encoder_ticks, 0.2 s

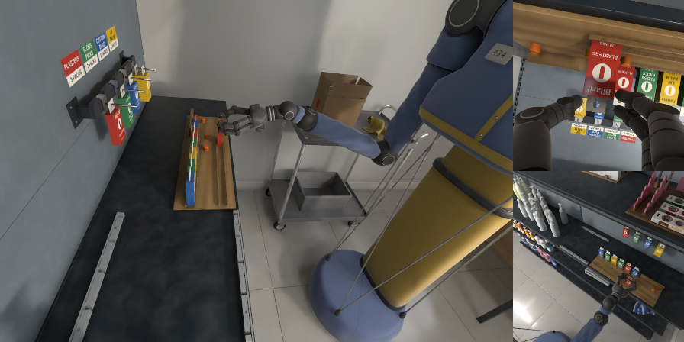R joints -3 3 15 113 -9 -36 -90, 819 -415 115, 96 -14 -26, 11 99 -11, 54, tips 0 -39 176, 15 38 178, -15 38 178. Torso joints 939. Base. Camera 974 444 583, -29 -73 -63, -96 25 14
2019,2078,2223,3337,1941,1642,1026,54,0,-39,176,15,38,178,-15,38,178,939,0,0,2048

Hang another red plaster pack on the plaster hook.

2019,2078,2223,3338,1941,1642,1026,37,0,-27,176,15,26,178,-15,26,178,939,0,0,2048
